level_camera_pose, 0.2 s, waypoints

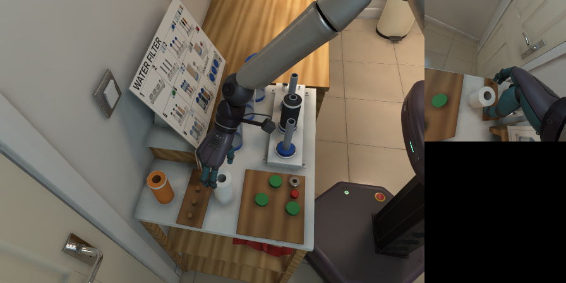R -42 705 387, 1 100 0, -60 0 -80, 69, tips 15 5 124, 24 89 125, 6 89 125, -10 40 66, -22 39 60. Base. Camera 868, -8 82 57, 100 9 0
R489676347501600500440500420069t500500500i500500500m500500500r500500500l500500500 B500500500

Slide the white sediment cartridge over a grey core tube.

R489682347500600500441500419067t500503500i500498500m500498500l500500499
